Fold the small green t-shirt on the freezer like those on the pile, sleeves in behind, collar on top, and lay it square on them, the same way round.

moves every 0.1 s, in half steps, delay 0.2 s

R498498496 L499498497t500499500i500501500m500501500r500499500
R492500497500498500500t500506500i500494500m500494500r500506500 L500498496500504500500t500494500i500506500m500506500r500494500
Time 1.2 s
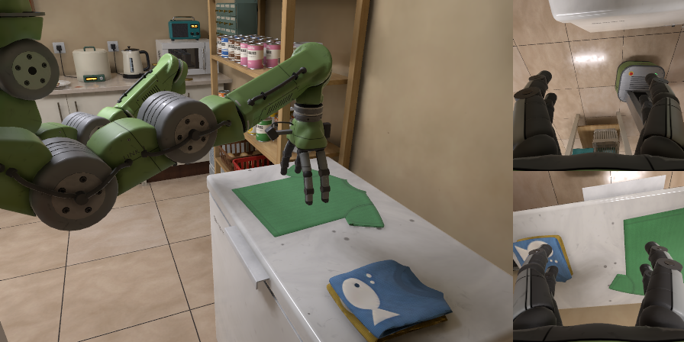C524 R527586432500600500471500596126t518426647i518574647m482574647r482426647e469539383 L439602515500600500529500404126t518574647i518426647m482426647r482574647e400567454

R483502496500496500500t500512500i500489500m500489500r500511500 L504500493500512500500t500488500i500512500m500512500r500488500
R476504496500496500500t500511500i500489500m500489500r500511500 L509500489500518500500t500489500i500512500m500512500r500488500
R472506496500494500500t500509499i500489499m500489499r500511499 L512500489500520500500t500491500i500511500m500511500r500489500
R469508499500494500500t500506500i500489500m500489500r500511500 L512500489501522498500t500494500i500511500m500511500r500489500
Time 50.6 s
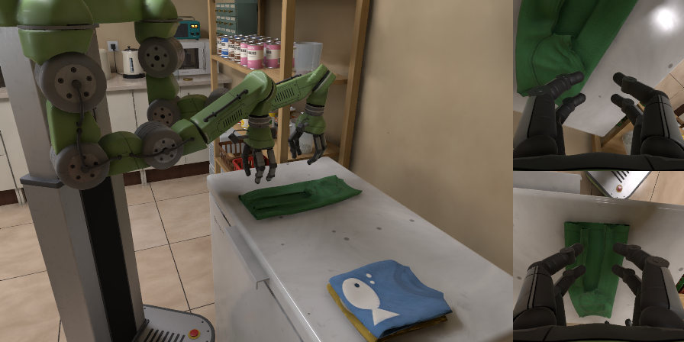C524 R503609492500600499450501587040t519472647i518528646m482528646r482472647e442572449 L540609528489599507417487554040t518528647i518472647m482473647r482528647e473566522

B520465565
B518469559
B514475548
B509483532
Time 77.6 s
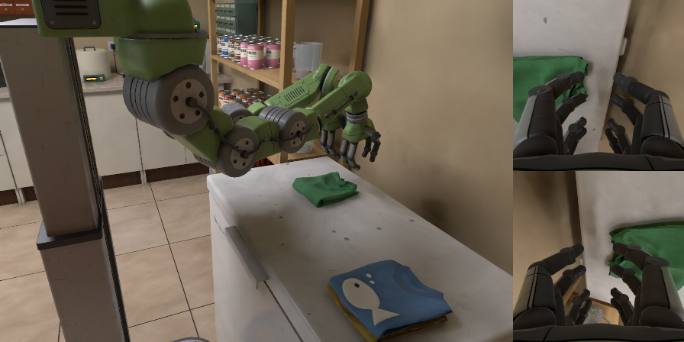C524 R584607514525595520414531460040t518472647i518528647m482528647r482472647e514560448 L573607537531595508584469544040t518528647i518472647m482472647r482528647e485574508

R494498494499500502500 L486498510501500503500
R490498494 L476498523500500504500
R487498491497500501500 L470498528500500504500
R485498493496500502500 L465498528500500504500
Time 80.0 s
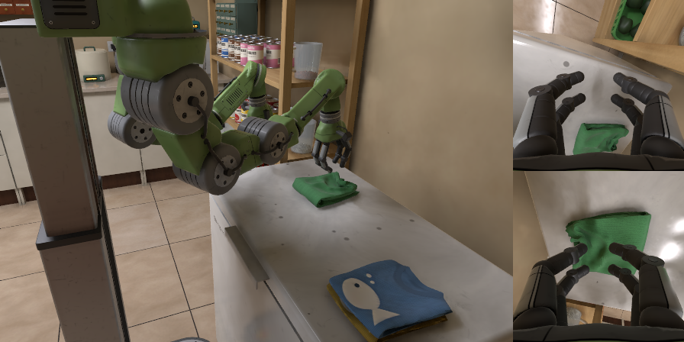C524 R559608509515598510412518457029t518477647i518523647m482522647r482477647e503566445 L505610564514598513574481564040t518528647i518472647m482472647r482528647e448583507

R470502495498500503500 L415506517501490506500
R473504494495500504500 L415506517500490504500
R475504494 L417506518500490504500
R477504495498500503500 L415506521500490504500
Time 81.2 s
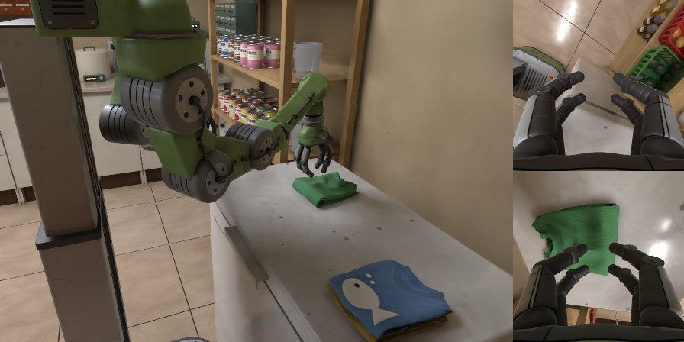C524 R546612506510599505411511456030t518477647i518523647m482522647r482477647e497569443 L447615578504599513557487581040t518528647i518472647m482472647r482528647e430583500

R489506495 L416504515500488504500
R489506495 L420506513500488504500
R491506496 L427506510500490504500
R491506496 L434506507498490503500
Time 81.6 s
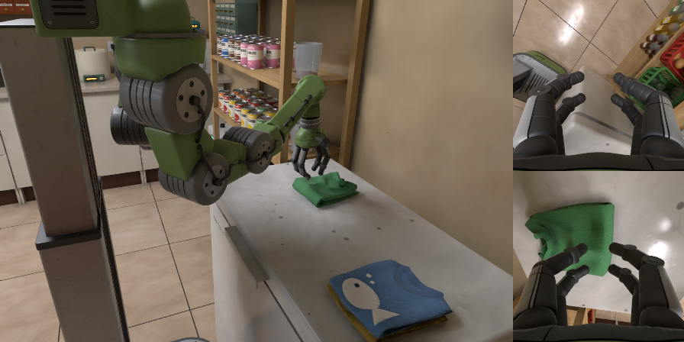C524 R543613506510599505411511456030t518477647i518523647m482522647r482477647e495571442 L429616582501599513551489585040t518528647i518472647m482472647r482528647e428583502

R492508495 L439508506499492502500
R493506496 L443510504499492502500
R493506496 L447510501499494502500
R495508497 L451514499497494501500
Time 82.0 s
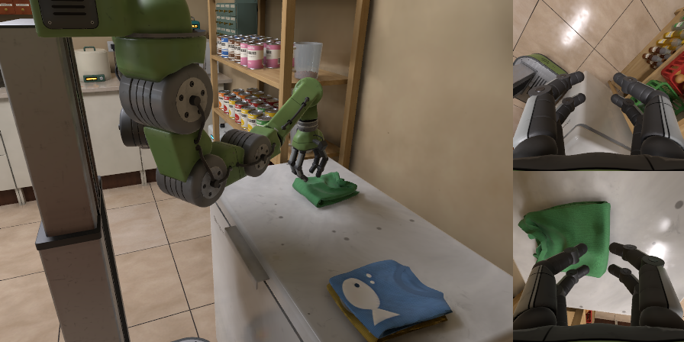C524 R542615505509599505411511456030t518477647i518523647m482522647r482477647e494572441 L416618584499599511546490588040t518528647i518472647m482472647r482528647e426583505

R495510497 L453516499497494501500
R498508496 L459514497496494502500
L476508496499496502500
R499500497
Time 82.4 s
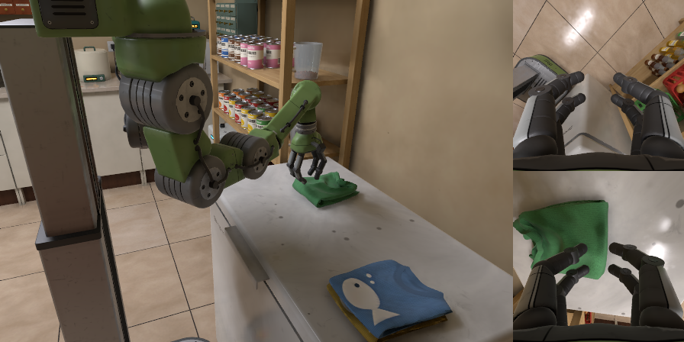C524 R541617505509599505411511456030t518477647i518523647m482522647r482477647e493574440 L404622584498600509541493591040t518528647i518472647m482472647r482528647e423583507

hold
hold
hold
hold
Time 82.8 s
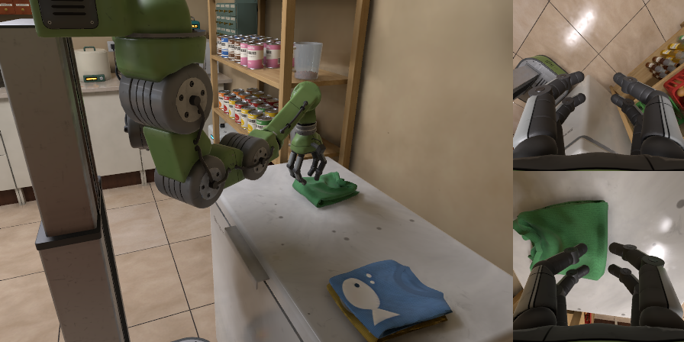C524 R541617505509599505411511456030t518477647i518523647m482522647r482477647e493574440 L402622584498600508540493591040t518528647i518472647m482472647r482528647e423583508

R499508497t500499500i500501500m500502500r500499500
R499518497
R498528496m500501500
R498530496500498500500r500499500
R498534496
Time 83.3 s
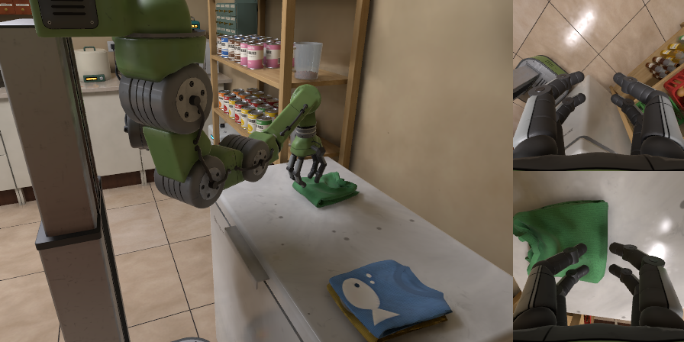C524 R541620505509599505411511456031t518477647i518523647m482524647r482477647e493575440 L402622584497600509540493591040t518528647i518472647m482472647r482528647e423583508

R499532497500500500500
R499528497
R499520497
R498512496
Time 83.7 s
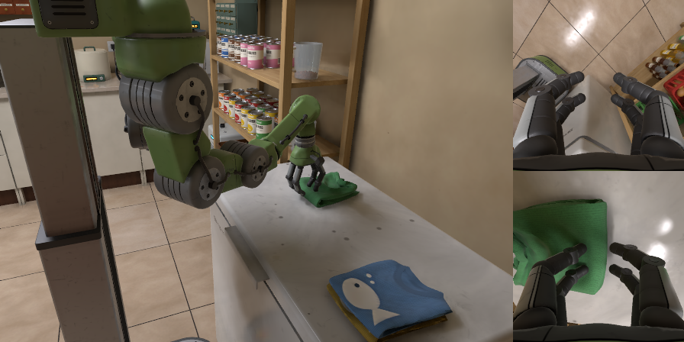C524 R541628505509599504411510456031t518476647i518524647m482524647r482476647e492579439 L402622584497600509540493591040t518528647i518472647m482472647r482528647e423583507

R499504497
hold
hold
Rt500499500
R499502497
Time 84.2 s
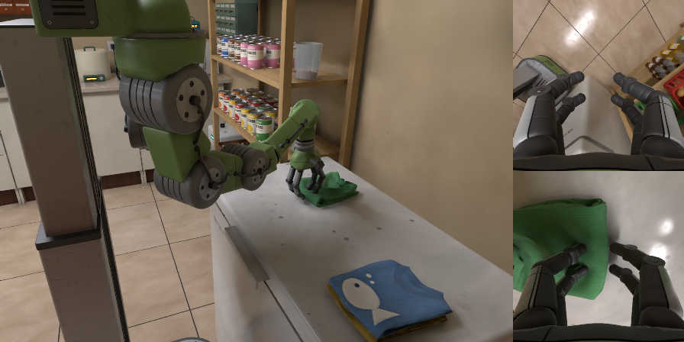C524 R541630505509599504411510456031t518476647i518524647m482524647r482476647e492580439 L402622584497600509540493591040t518528647i518472647m482472647r482528647e423583507

R499504497
R498506499
R498506499
R499504497
R499504497
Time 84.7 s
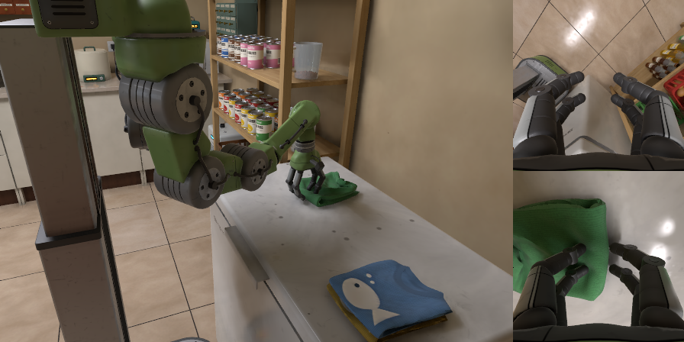C524 R541631505509599504411510456032t518476647i518524647m482524647r482476647e492580439 L402622584497600509540493591040t518528647i518472647m482472647r482528647e423583508

hold
R499504497
R499506497
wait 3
Rr500498501
R499506497
hold
R501506498t500500499i500499500m500499500r500499501
R503506499t500504499i500494498m500494498r500505499
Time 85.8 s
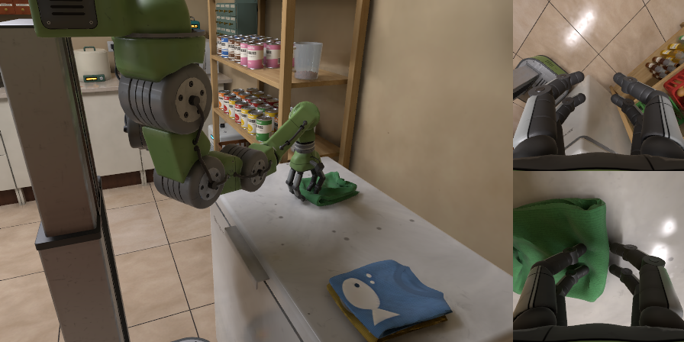C524 R541631505510599505411511456032t518476646i518524647m482524647r482477646e492581439 L402622584497600509540493591040t518528647i518472647m482472647r482528647e423583508

Rt500507498i500488496m500488496r500511497
R501506498t500512496i500481493m500480493r500518494
R501506498t500518493i500475489m500475489r500525489
R501506498i500480491m500480491r500521491
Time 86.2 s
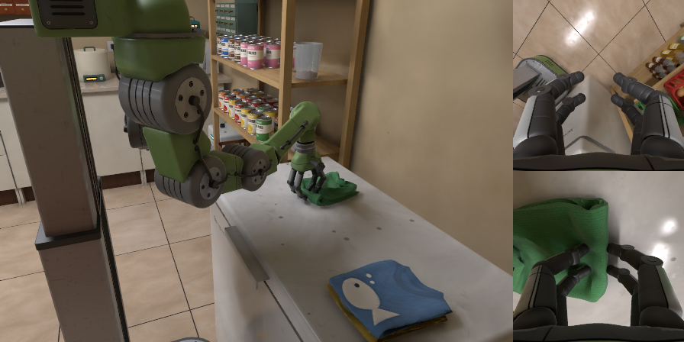C524 R542631506510599505411511456023t518480645i518519645m482519645r482481645e493581439 L402622584497600509540493591040t518528647i518472647m482472647r482528647e423583508

Rt500510497i500488496m500485495r500516494
R499506497t500508498i500491497m500488496r500514495
R501506498t500509497i500489496m500486495r500515494
R504506498t500510497
